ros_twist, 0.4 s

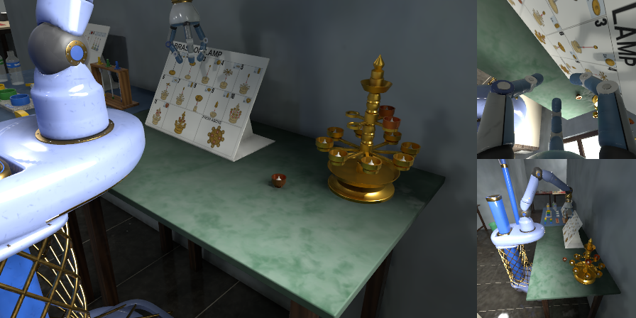R 479 54 256, -7 -19 -98, 34 -93 15, 49, tips 0 -32 146, 28 17 146, -28 17 147. Base. Camera -359 -763 500, 71 55 -44, 61 -79 0

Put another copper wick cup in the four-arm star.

twist: {linear: {x: -0.002, y: 0.260, z: -0.065}, angular: {x: -0.02, y: -0.13, z: -0.05}}
gripper: {position: 0.049}
thumb: {thumb_x: 0.000, thumb_y: 0.000, thumb_z: 0.000}
index: {index_x: 0.000, index_y: 0.000, index_z: 0.000}
middle: {middle_x: 0.000, middle_y: 0.000, middle_z: 0.000}
cmd_vel: {linear: {x: 0.000, y: 0.000}, angular: {z: 0.000}}
